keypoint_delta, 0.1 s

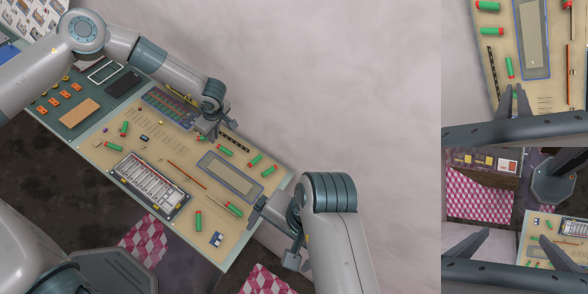R 185 646 169, 0 100 0, -80 0 60, 128. L 57 882 593, 9 99 12, -59 15 -80, 11. Base. Camera 949, 8 84 53, 100 -9 0

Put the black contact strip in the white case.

R500500500500500500500500500 L548510524508500510507497510 B500500500
